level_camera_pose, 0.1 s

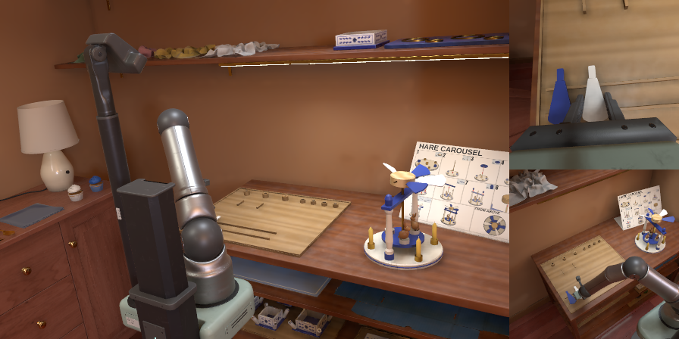R -261 786 1754, 26 87 42, 85 0 -53, 39. Camera 1594, -3 32 95, 100 10 0
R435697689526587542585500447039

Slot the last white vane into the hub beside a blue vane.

R435695689526587542585500447029
